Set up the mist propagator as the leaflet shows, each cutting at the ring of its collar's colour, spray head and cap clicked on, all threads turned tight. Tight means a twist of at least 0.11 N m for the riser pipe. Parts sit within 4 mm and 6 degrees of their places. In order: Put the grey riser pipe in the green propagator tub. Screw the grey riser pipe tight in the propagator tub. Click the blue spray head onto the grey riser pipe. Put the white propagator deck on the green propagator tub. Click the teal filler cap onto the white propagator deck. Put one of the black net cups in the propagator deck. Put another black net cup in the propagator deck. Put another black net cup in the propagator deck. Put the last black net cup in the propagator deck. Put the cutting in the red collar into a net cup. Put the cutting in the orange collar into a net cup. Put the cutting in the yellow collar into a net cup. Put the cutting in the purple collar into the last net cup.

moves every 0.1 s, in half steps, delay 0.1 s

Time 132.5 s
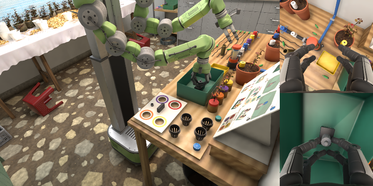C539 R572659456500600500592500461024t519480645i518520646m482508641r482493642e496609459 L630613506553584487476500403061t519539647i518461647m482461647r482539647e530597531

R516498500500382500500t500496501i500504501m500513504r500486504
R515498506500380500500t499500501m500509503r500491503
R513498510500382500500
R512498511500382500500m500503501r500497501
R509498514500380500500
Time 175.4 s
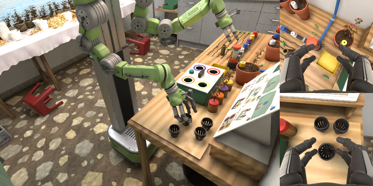C539 R543657393548582469446500416050t519468647i518533647m482533647r482467646e448612456 L630613506553584487476500403061t519539647i518461647m482461647r482539647e531597530

Rt500502500i500498500m500499500r500501500
Rt500500499i500497498m500494498r500506498
Rt500502498i500493497m500488497r500511497
R500492503t500506498i500490497m500486497r500514497
R507460515500502500500i500493498m500486497
R519426531r500513497
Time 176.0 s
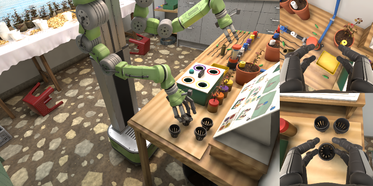C539 R543657393549582469446500416028t519477645i518521644m482530647r482470646e448612456 L630613506553584487476500403061t519539647i518461647m482461647r482539647e531597530

R536416556498504501500i500499500
R551426580500508500500
R560432590500508500500
R563432594500508500500
R561432592500508500500
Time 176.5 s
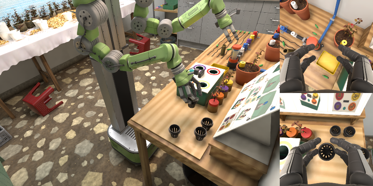C539 R553638409547582466442500419022t519479644i518518644m482530647r482470646e454607456 L630613506553584487476500403061t519539647i518461647m482461647r482539647e531597530

R560434590502508499500
R560436590502506499500
R556450586502506499500
R539498562500504500500
R519554531
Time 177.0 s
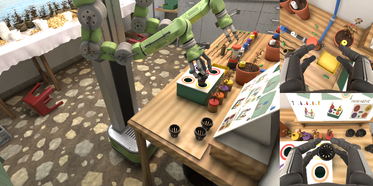C539 R570622433544582463436500423022t519479644i518517644m482530647r482470646e470599460 L630613506553584487476500403061t519539647i518461647m482461647r482539647e531597530

R502580509
R497574500502500499500
R496556498
R497536500
R498516501
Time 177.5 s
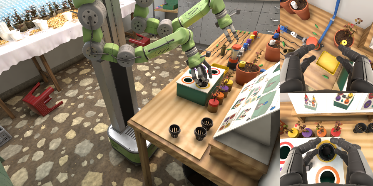C539 R572638437543582462435499424022t519479644i518517644m482530647r482470646e470604461 L630613506553584487476500403061t519539647i518461647m482461647r482539647e531597530

hold
hold
hold
hold
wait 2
R496496498
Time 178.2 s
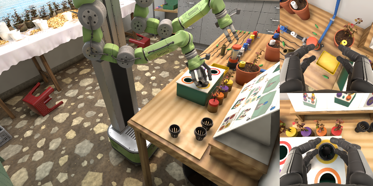C539 R573641437544582463435500424022t519479644i518517644m482530647r482470646e469605461 L630613506553584487476500403061t519539647i518461647m482461647r482539647e531597531

hold
hold
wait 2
Rt500498500i500502500m500489497r500511497
Rt500491501i500510502m500497499r500503499
Rt500485502i500518503m500505500r500494500
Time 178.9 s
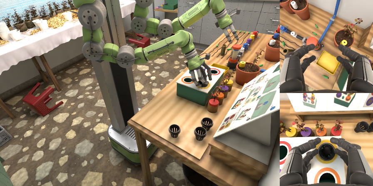C539 R572640437544582463435500424025t519478645i518518644m482530646r482470646e469605461 L630613506553584487476500403061t519539647i518461647m482461647r482539647e531597531

Rt500485502i500518502m500508500r500492500
Ri500512501m500508500r500492500
Rm500505500r500496500
R496492498i500503500r500498500
R492456494t500494500i500507500m500506500r500494500
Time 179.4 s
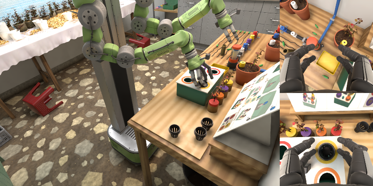C539 R572640437544582463435500424060t519462647i518538647m482539646r482462646e469605461 L630613506553584487476500403061t519539647i518461647m482461647r482539647e531597531

R483426483500502500500t500491500i500509500m500509500r500491500
R459448451500510500500i500508500
R433494417500516500500m500504500
R419524401500518500500
R417530398500520500500
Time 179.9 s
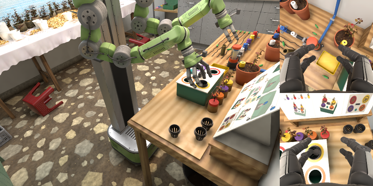C539 R563632424541582460430500429078t519453647i518547647m482547647r482453646e465603459 L630613506553584487476499403061t519539647i518461647m482461647r482539647e531597530

R418532399500520500500
R419532401500520500500
R421532402498520501500
R421530402498520501500
R419530401498520501500
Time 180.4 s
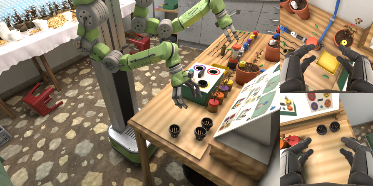C539 R541640398533582454419500442078t519453647i518547647m482547647r482453646e453608456 L630613506553584487476499403061t519539647i518461647m482461647r482539647e531597530

R423530405498518501500
R433528417498516501500
R449520436499514498500
R469510463
hold
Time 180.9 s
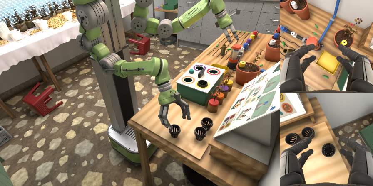C539 R525647376527582450411501454078t519453647i518547647m482547647r482453646e448611455 L630613506553584487476500403061t519539647i518461647m482461647r482539647e531597530

R498498501498500501500
hold
R498498501
hold
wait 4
R500500503
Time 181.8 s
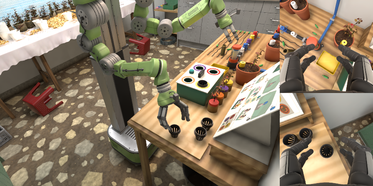C539 R524647376526582449411500454078t519453647i518547647m482547647r482453646e448611455 L630613506553584487476500403061t519539647i518461647m482461647r482539647e531597530

hold
hold
hold
R497526500t500506500i500494500m500494500r500506500
R498552501t500512500i500489500m500489500r500512500
R498552501t500512500i500488500m500488500r500512500
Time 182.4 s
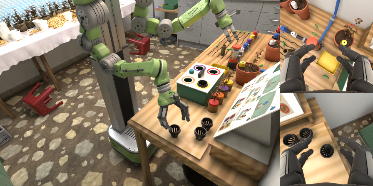C539 R524649376527582449411500454076t519454647i518546647m482546647r482454646e448612455 L630613506553584487476500403061t519539647i518461647m482461647r482539647e531597530

R498534501500500500500t500511500i500488500m500488500r500512500
R498516501t500512500i500488500m500488500r500512500
R498504501t500512500i500488500m500488500r500512500
Rt500505500i500495500m500499500r500501500
Rt500500499i500498499m500494499r500505499
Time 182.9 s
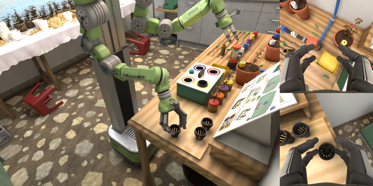C539 R525657376526582449411500454038t519474647i518528647m482531647r482470647e448614455 L630613506553584487476500403061t519539647i518461647m482461647r482539647e531597530

R497500500t500502498i500495498m500489497r500511497
R498496504t500505498i500491497m500485496r500514497
R509472526500494500500m500486496
R522448554500486500500i500496499r500513497
R531438581500480500500
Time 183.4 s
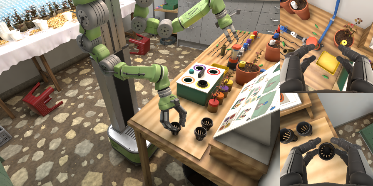C539 R526654379528582450412500452022t519480645i518518644m482530646r482470647e447613456 L630613506553584487476500403061t519539647i518461647m482461647r482539647e531597530

R538444598500476500500
R542448606500474500500
R543450605500472500500
R543450605502472499500
R545450606503472500500e507480502
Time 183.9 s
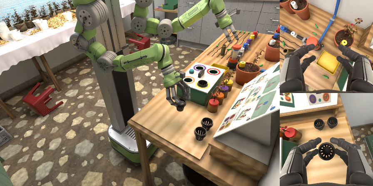C539 R537640406538582456425499433022t519480645i518517644m482530646r482470646e444610460 L630613506553584487476500403061t519539647i518461647m482461647r482539647e531597530

R543448607503472500500e513476503 Le498498501
R543448607502472499500
R542450606500472500500
R543450605500472500500
R543454605502474499500
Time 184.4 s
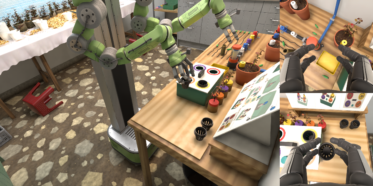C539 R549626434547582467444499417022t519480645i518517644m482530646r482470646e447605461 L630613506553584487476500403061t519539647i518461647m482461647r482539647e531597530

R541470599502476499500
R527516566502482499500e521516506 Le500498500
R510562531
R499580508
R497570500502498499500
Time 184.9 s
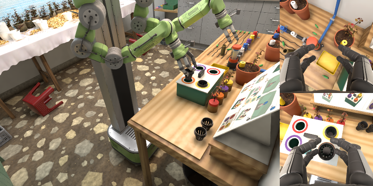C539 R557630451552582475457499410022t519480645i518517644m482530646r482470646e453606462 L630613506553584487476499403061t519539647i518461647m482461647r482539647e531597531

R496554498
R497536500
R497516500
hold
hold
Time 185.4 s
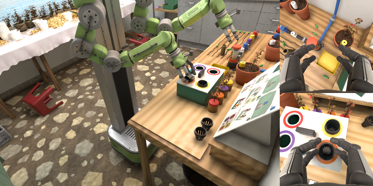C539 R556641451552582476457500410022t519480645i518517644m482530646r482470646e450611462 L630613506553584487476500403061t519539647i518461647m482461647r482539647e531597531

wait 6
Rt500498500i500502500m500490497r500511497
Rt500491501i500510502m500498499r500503499
Rt500484502i500518503m500506500r500494500
Rt500485501i500518502m500508500r500492500
Rt500491501i500512501m500508500r500492500
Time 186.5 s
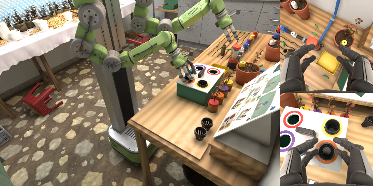C539 R556640451552582476457500410046t519468646i518530646m482533646r482467646e450611462 L630613506553584487476500403061t519539647i518461647m482461647r482539647e531597531

Rm500504500r500495500
R499492498t500498500i500503500m500502500
R498460494500502500500
R497432484500506500500
R502450449500518500500
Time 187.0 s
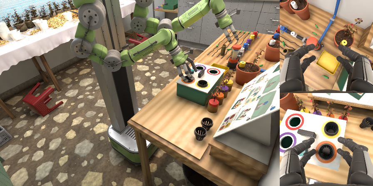C539 R557635450552582475456500410061t519461646i518539647m482539646r482461646e450610462 L630613506553584487476500403061t519539647i518461647m482461647r482539647e531597531

R508488410500530500500
R510518390500536500500
R510528384500538500500
R509532386500538500500
R510530387497538500500
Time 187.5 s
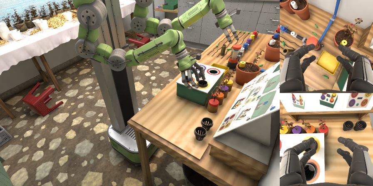C539 R559635425543582462433501426062t519461646i518539646m482539646r482461646e458608459 L630613506553584487476500403061t519539647i518461647m482461647r482539647e531597531

R508530389497540500500
R507530387499540498500
R509532386499538498500
R511532389499536498500
R508526407499532498500
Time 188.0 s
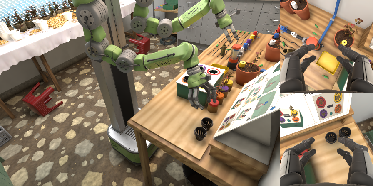C539 R562644395527582450412500453062t519461646i518539646m482539646r482461646e471607452 L630613506553584487476500403061t519539647i518461647m482461647r482539647e530597531

R505518428499524498500
R502508462500512500500
R498502488
hold
R497500503499500498500
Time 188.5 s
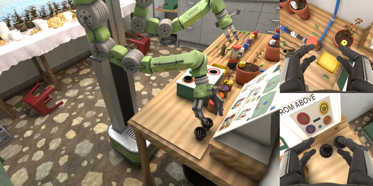C539 R563647382519582447406500466062t519461646i518539646m482539646r482461646e480605445 L630613506553584487476500403061t519539647i518461647m482461647r482539647e530597531

hold
hold
hold
hold
hold
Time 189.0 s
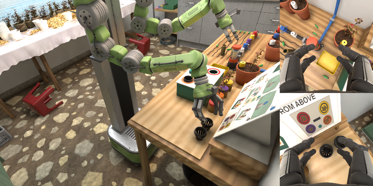C539 R563647382520582446406500466062t519461646i518539646m482539646r482461646e479605445 L630613506553584487476500403061t519539647i518461647m482461647r482539647e530597531

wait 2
R498520501500496500500
R501542502498492501500
R500548500
R500538500500496500500
R497522500
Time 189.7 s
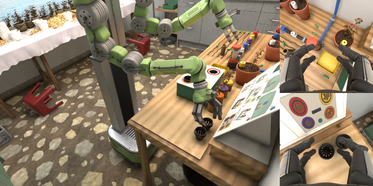C539 R563655382521582446407499463062t519461646i518539646m482539646r482461646e479607446 L630613506553584487476500403061t519539647i518461647m482461647r482539647e530597531

hold
hold
hold
Rt500503500i500497500m500497500r500503500
Rt500508500i500492500m500492500r500508500
Rt500512500i500488500m500488500r500512500
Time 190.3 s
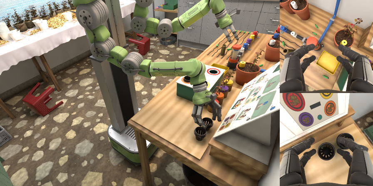C539 R563657382521582447407499462059t519463646i518538647m482537646r482462646e478608446 L630613506553584487476500403061t519539647i518461647m482461647r482539647e530597531

Rt500512500i500488500m500488500r500512500
Rt500511500i500488500m500488500r500512500
R498492501t500500499i500498499m500496499r500504499
R498456501t500500498i500496498m500491497r500509497
R498412501t500502498i500494497m500487496r500514496
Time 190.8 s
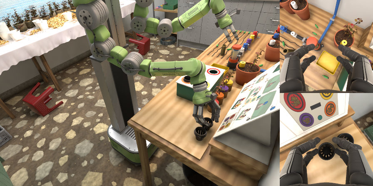C539 R563656383521582447407499462032t519476646i518524646m482530647r482469647e478608446 L630613506553584487476500403061t519539647i518461647m482461647r482539647e530597531

R500382503
R501374510500498500500m500487497
R512382537500492500500
R525404568500482500500
R537438594500474500500
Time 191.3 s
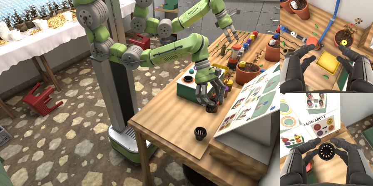C539 R565627388524582448409500458023t519479644i518518644m482530646r482470647e481600446 L630613506553584487476500403061t519539647i518461647m482461647r482539647e530597531

R541466612501470502500
R544482617501468502500
R545484619500468500500
R544484617502468499500
R544484617502468499500
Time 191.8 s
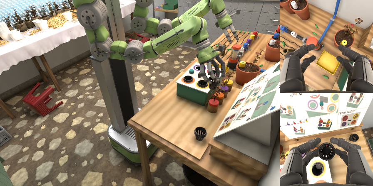C539 R578619418537582456424499435023t519479644i518518644m482530646r482470647e483596455 L630613506553584487476500403061t519539647i518461647m482461647r482539647e530597531

R544484617502468499500
R544484617500466500500
R544484617500466500500
R544488615502468499500
R540508607503470500500
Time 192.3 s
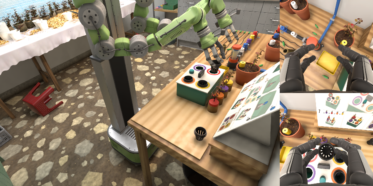C539 R590615449548582468447499415023t519479644i518518644m482530646r482470647e488593464 L630613506553584487476500403061t519539647i518461647m482461647r482539647e530597531

R535532591502474499500
R520562559502484499500
R509582526502492499500
R500588506e486530499
R496578498
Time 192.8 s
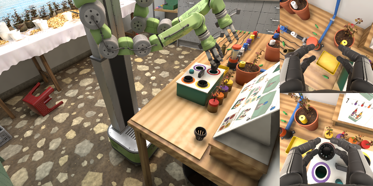C539 R597629467552582477461499408023t519479644i518518644m482530646r482470647e491596470 L630613506553584487476500403061t519539647i518461647m482461647r482539647e530597531

R496556498
R497536500
R497516500
hold
hold
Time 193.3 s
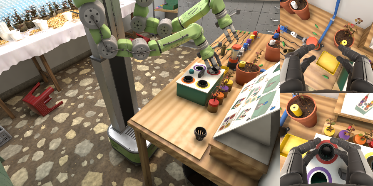C539 R597641467552582477461500408023t519479644i518518644m482530646r482470647e489600469 L630613506553584487476499403061t519539647i518461647m482461647r482539647e530597531

hold
Rm500488497r500513497
Rt500496501i500506501m500493498r500507498
Rt500488502i500515503m500502500r500498500
Rt500484502i500519503m500508500r500492500
Ri500515502m500508500r500492500
Rm500507500r500492500
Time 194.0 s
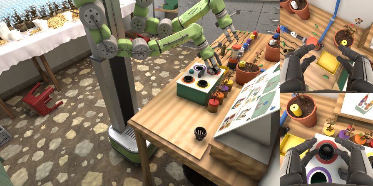C539 R597641466552582477461500408051t519465646i518533647m482534646r482466646e489600469 L630613506553584487476500403061t519539647i518461647m482461647r482539647e530597531

Rm500503500r500494500
R496490498t500497500i500503500m500503500r500494500
R495454494t500492500i500508500m500507500r500489500
R490420482t500491500i500509500m500508500r500491500
R476422452500504500500r500496500
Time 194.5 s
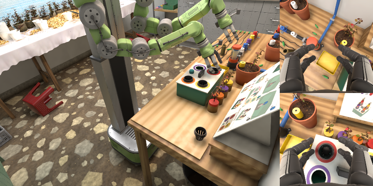C539 R597635466553582478461500408069t519457647i518542647m482542646r482454647e489599469 L630613506553584487476499403061t519539647i518461647m482461647r482539647e530597531

R459448420500508500500
R449482396500510500500
R447506387500510500500
R447518387500510500500
R446518389498512501500
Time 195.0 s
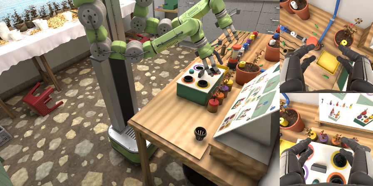C539 R586627442551582474455500411078t519453647i518547647m482546646r482452646e482600461 L630613506553584487476499403061t519539647i518461647m482461647r482539647e530597531

R446518389498512501500
R447518390498512501500
R447518390500510500500
R446518389500510500500
R446518389497512500500
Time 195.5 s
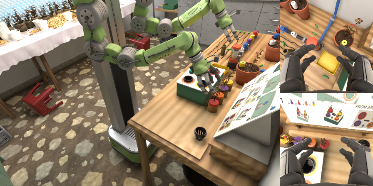C539 R573632413548582470447500415078t519453647i518547647m482546646r482452646e472604453 L630613506553584487476499403061t519539647i518461647m482461647r482539647e530597531

R446518389497512500500
R447518390500510500500
R447520390500510500500
R448522392498512501500
R452528402498510501500
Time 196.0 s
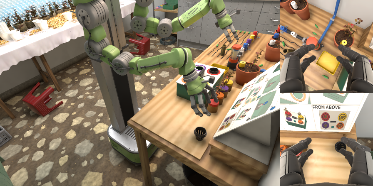C539 R559638383545582465439500421078t519453647i518547647m482546646r482452646e467606445 L630613506553584487476499403061t519539647i518461647m482461647r482539647e530597531

R465544433500506500500
R480550464499504498500
R491532486
R496508498
hold
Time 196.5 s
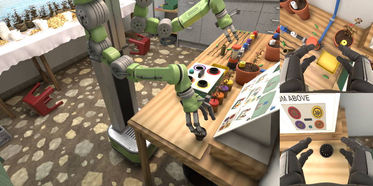C539 R553647370544582463435500424078t519453647i518547647m482547646r482452646e466609441 L630613506553584487476500403061t519539647i518461647m482461647r482539647e530597531

hold
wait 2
R498500501
R500500503
hold
hold
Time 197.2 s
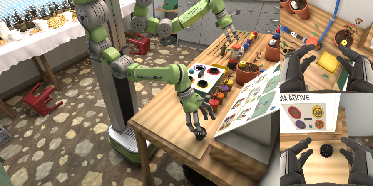C539 R553647370544582463435500424078t519453647i518547647m482547646r482452646e466609441 L630613506553584487476500403061t519539647i518461647m482461647r482539647e530597531

hold
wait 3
R499526498t500506500i500495500m500494500r500506500
R499550498t500512500i500489500m500488500r500511500
R499550498t500512500i500488500m500488500r500512500
R499532498t500512500i500488500m500488500r500512500
